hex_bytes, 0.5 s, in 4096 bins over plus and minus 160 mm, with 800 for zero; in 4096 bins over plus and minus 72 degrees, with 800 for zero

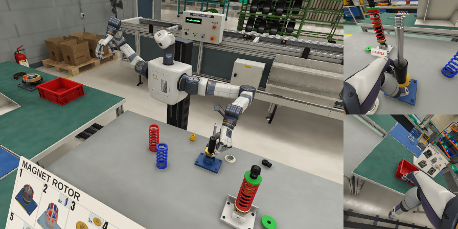R -426 464 1429, 0 100 0, -60 0 -80, 96, tips 15 -12 123, 21 106 124, 4 106 125, -13 107 122, -28 104 102. L 219 692 755, -56 83 -6, -11 0 99, 35, tips 18 -13 124, 16 -80 125, 6 -45 62, -10 -43 56, -22 -41 51. Base. Camera 783, 2 55 84, 100 -4 0

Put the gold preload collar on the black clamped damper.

8008008008008008000008008008008008008008008008008008008008008008008068018037E380C81E7D37E98A28027F476C80180080A85680281784E7FC808836800800800
